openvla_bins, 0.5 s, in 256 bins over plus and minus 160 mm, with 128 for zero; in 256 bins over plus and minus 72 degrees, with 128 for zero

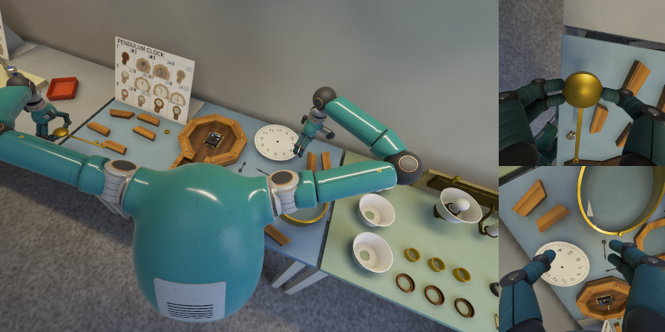R 220 -80 933, -7 57 82, -62 62 -48, 80, tips 0 -49 145, 12 48 147, -12 48 147. L -801 -140 999, -8 56 82, 29 -78 56, 47, tips 0 34 131, 12 -30 131, -12 -30 131. Base. Camera 907, 7 -56 -82

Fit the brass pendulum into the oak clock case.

128 128 128 128 128 128 162 128 128 128 128 128 128 128 128 128 129 123 121 128 128 128 65 128 128 128 128 128 128 128 128 128 128 128 128
